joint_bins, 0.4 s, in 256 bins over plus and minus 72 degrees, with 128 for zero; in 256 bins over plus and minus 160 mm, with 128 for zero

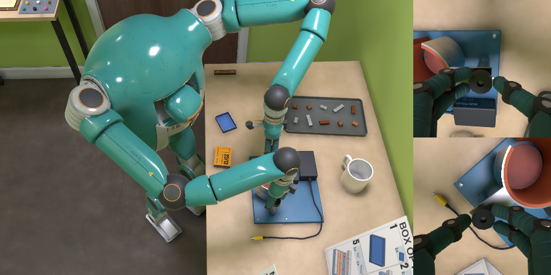R joints 84 17 -51 69 -116 102 142, 517 28 121, 1 0 -100, -17 99 0, 26, tips 0 -22 145, 12 19 146, -12 22 146. L joints 108 66 -104 126 -93 61 -147, 382 160 119, 7 -4 -100, -66 75 -8, 26, tips 0 22 145, 12 -21 146, -12 -23 148. Torso joints 468. Base. Camera 742 -474 1262, -39 38 -84, 71 70 -2

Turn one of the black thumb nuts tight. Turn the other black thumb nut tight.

133 131 118 126 137 121 44 60 128 127 128 128 129 128 128 128 128 125 128 131 128 127 130 213 65 128 129 128 128 128 128 128 127 127 129 128 128 128
